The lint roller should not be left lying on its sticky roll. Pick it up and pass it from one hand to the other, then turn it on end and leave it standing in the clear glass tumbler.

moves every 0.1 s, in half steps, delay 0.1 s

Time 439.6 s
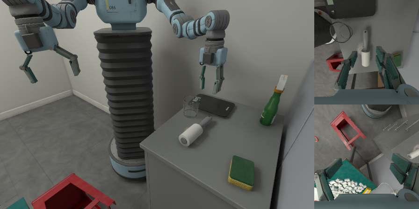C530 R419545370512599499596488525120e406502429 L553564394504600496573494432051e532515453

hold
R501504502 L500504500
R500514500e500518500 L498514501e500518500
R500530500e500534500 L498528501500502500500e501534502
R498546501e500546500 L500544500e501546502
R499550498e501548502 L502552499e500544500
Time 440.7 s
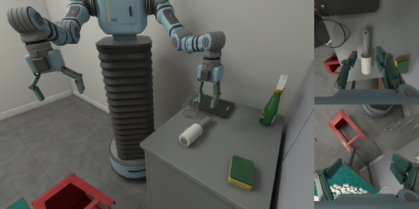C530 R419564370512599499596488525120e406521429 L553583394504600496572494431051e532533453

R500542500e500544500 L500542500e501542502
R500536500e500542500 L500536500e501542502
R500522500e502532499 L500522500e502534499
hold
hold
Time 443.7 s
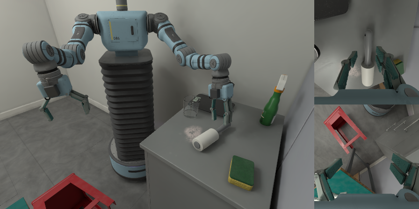C530 R419582370512599499596488525120e406540429 L569601385512597477559474423051e538547453

L507548487
L503528495496500498460
L500512497496500498460
L502504499499500498460
L500500500500500500463
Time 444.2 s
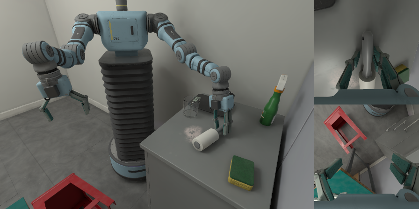C530 R419582370512599499596488525120e406540429 L570609383513596476558473423023e537543450

hold
hold
hold
hold
L489500499500494500500
L478500497500488500500
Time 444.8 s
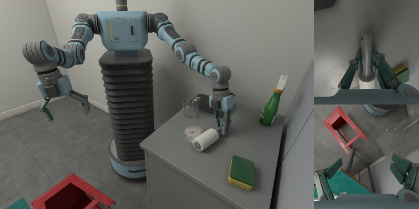C530 R419582370512599499596488525120e406540429 L569609383514596476560473425022e536544450

L461500495500482500500
L448500495500476500500
L439500494500472500500
L438500495501470502500
L438500498501470502500
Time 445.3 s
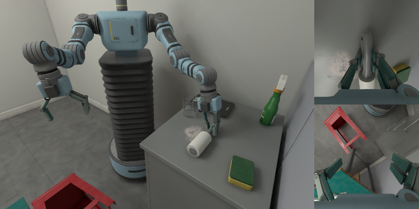C530 R419583370512599499596488525120e406540429 L556609381520596480576472441022e527551450

L438500498501470502500
L439500500501470502500
L438500502501468502500
L437500504500468500500
L440500504500470500500
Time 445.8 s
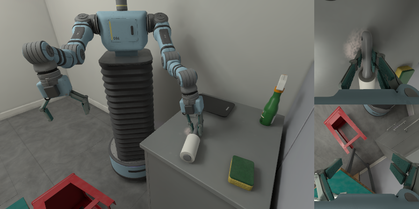C530 R419583370512599499596488525120e406540429 L539609381525596487590472466022e515552448

L439500507501470502500
L441500508501468502500
L442500510501468502500
L442500510501470502500
L443500512501470502500
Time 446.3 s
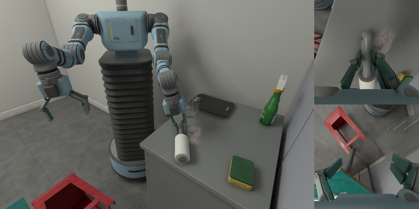C530 R419583370512599499596488525120e406540429 L523609383527596495596472495022e505550446

L447500513500470500500
L445500515498468501500
L447500516500470503500
L445500518501470502500
L448500518501470502500
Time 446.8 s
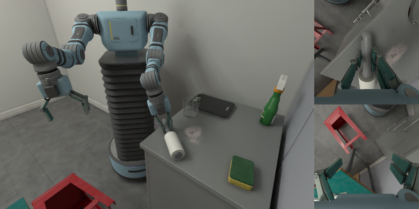C530 R419583370512599499596488525120e406540429 L508609386528596502593472523022e496548445

L446500519501468502500
L448500521501468502500
L450500521501470502500
L455500520501474502500
L464500516501480502500
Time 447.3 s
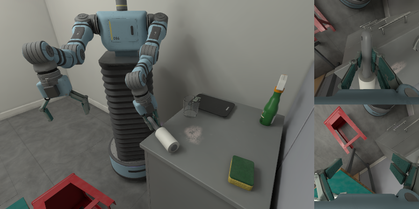C530 R419583370512599499596488525120e406540429 L494609391526596511583472549022e490543444

L477500510500486503500
L491500505
L498500501500498500500
hold
hold
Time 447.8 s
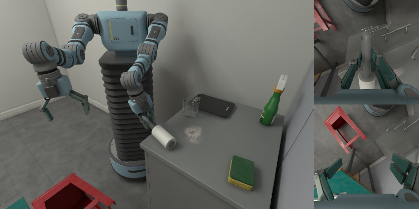C530 R419583370512599499596488525120e406540429 L491609393525596512579473554022e488542444

L500500500500500500519
hold
hold
hold
R500500500500500500460 L500496500500500500511
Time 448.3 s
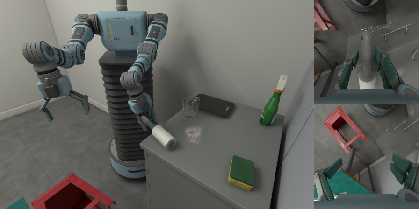C530 R419583370512599499596488525120e406540429 L491609393525596512579473554042e488542443

R500500500500500500460 L496480498
R503500500500500500460 L492462493
R510502503499498498460 L490442487498498501500
R521506504499496496460 L488424479495496504500
R547516511501492489467 L500426464487494510500
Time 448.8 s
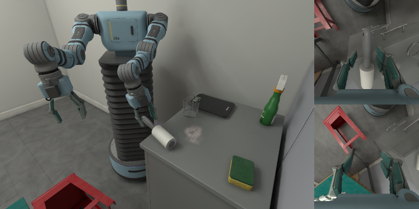C530 R421583370513599499596488526066e406540429 L489599390524596511579474556052e488540443

R574522516504488482500 L515438450481490515500
R593524521503484478500 L527442441475486517500
R599524526503484475500 L530442438474486518500
R599522532505484473500 L530436438472486519500
R598518535505484473500 L531432443471488518500
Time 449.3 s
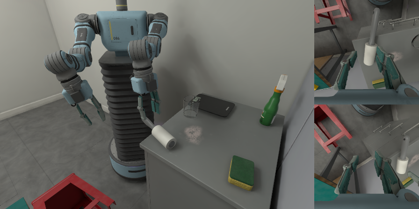C530 R442589376530595505588470537044e413543431 L494582376510599493574497567052e494534440

R598514538505486473500 L531426443471488518500
R595510540506488472500 L532424447471488518500
R597506543505488471500 L535418450470490516500
R592504543506490472500 L531418455470492516500
R570500534506492478500 L525436467477494513500
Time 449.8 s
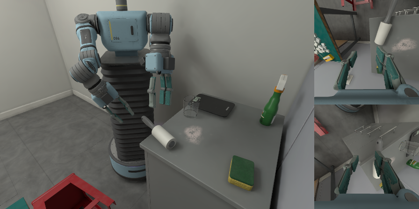C530 R468592387551585515573448545044e421548436 L504561361496594466565528571052e504528437

R545500525503494485500 L517456479485496510500
R523498513503498490500 L507478489491498505500
R508498504 L502492496
hold
hold
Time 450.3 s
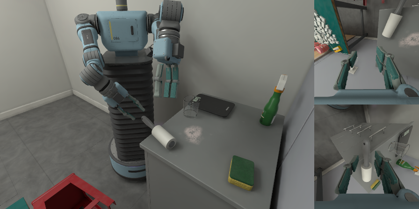C530 R477592392558579519566440545044e425549438 L507552357492590457561539569052e508526437

R512520506
R527540512
R538554519
R540558519
R531544517497500500500
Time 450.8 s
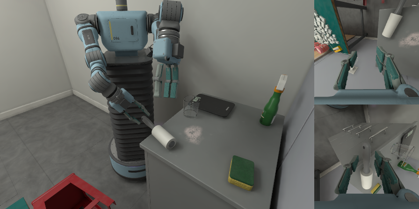C530 R484603395558579520566440545044e428548439 L507553357492590457561539569052e508526437

R516526508497500500493
R508514504
R504506502
hold
hold
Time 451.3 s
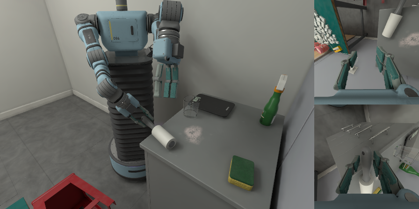C530 R487607397559579519566440546037e429548439 L507553357492590457561539569052e508526437

R500500500500500500463
R500500500
hold
hold
hold
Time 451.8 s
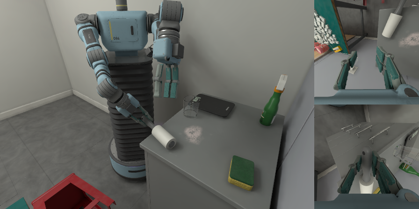C530 R487607397559579519566440546025e429548439 L507553357492590457561539569052e508526437

hold
R499488498 L503502498498498504500
R498474497 L509504495495496509500
R496454495502502499500 L515506493489496519500
R498436494505504493500 L523508490485494527500
R509426493510508487500 L528504491482494529500
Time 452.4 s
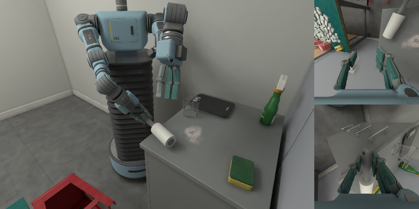C530 R486600396559579519566440544025e429549440 L509554356485586451555548568052e513531438

R521424491514514482500 L531500494482494529500
R527424489517518479500 L530496499482494529500
R530424487520518477500 L531492504481494530500
R530420487522516476500 L530488509479494529500
R527420489522516476500 L531484517479496529500
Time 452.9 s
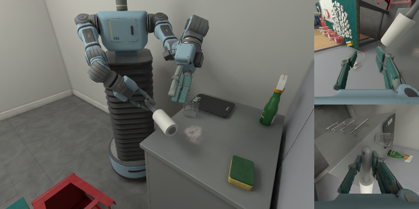C530 R492580393573565521560424524025e428543436 L517553356467569436534572560052e526542445

R524416489523516474500 L531480524481498530500
R523416490523514474500 L526474530481500530500
R518414491524512476500 L521468540481502530500
R517412492524512476500 L517464550481504530500
R513412495526510477500 L508462559483508531500
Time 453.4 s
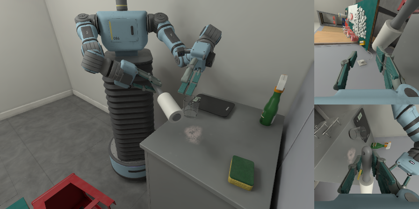C530 R499557390588543522544410498025e427537433 L524546364452545425511588546052e540553458

R511410494527508476500 L500460568486512531500
R506412495526506477500 L491460573491516530500
R505418496524506479500 L485462575494518528500
R502438499518504484500 L484470561496514521500
R499458498511502489500 L485480542498512514500
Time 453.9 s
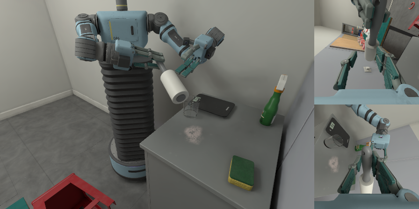C530 R501534389595520524526408472025e426531431 L523536383436523427492593536052e553557475

R499480498507500492500 L490492520499508508500
hold
hold
hold
L480500490
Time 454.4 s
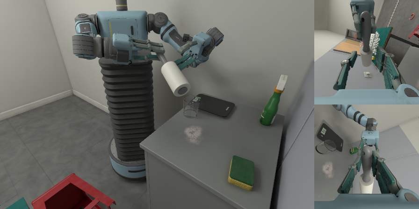C530 R501530388596515525522408468025e426530430 L521534386432519430488592536052e554557477

L458504479502498499500
L440506468
R497498500 L430506463
L447504471
L470502485
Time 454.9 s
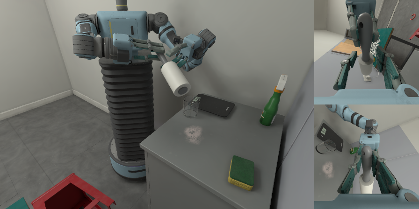C530 R501530388596515525522408468025e426530430 L510535380432520429488592537052e543561468

L489500496
hold
hold
L498500501500500500460
L498500501500500500460
